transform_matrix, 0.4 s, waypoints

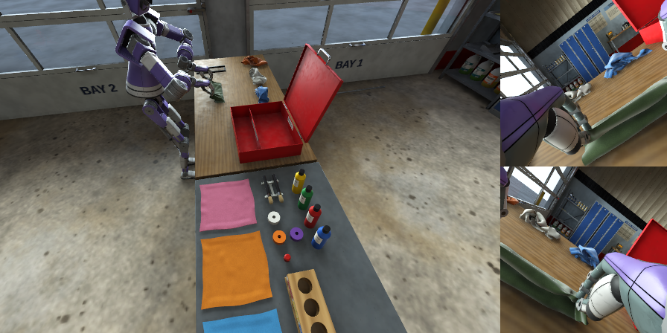R 362 -113 926, 37 0 -93, 93 -1 37, 0, tips 15 43 123, 21 56 125, 3 53 124, -12 51 122. L 364 83 926, 38 0 -93, -93 0 -38, 0, tips 16 -45 122, 22 -57 124, 4 -55 124, -12 -53 121. Base. Camera 408 -1524 1734, 10 64 -76, 98 -18 -2
right matrix: 0.007 0.929 0.369 0.362 1.000 -0.006 -0.005 -0.113 -0.002 0.369 -0.929 0.926; gripper: 0.000; thumb: 0.015 0.043 0.123; index: 0.021 0.056 0.125; middle: 0.003 0.053 0.124; ring: -0.012 0.051 0.122
left matrix: -0.001 -0.926 0.378 0.364 -1.000 0.003 0.004 0.083 -0.005 -0.378 -0.926 0.926; gripper: 0.000; thumb: 0.016 -0.045 0.122; index: 0.022 -0.057 0.124; middle: 0.004 -0.055 0.124; ring: -0.012 -0.053 0.121
base: 0.000 0.000 0.000

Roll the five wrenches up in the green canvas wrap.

right matrix: 0.001 0.911 0.412 0.356 1.000 0.000 -0.002 -0.113 -0.002 0.412 -0.911 0.919; thumb: 0.018 0.063 0.114; index: 0.020 0.043 0.120; middle: 0.004 0.049 0.122
left matrix: -0.001 -0.910 0.415 0.357 -1.000 0.002 0.000 0.082 -0.001 -0.415 -0.910 0.919; thumb: 0.018 -0.061 0.114; index: 0.020 -0.046 0.120; middle: 0.004 -0.052 0.122
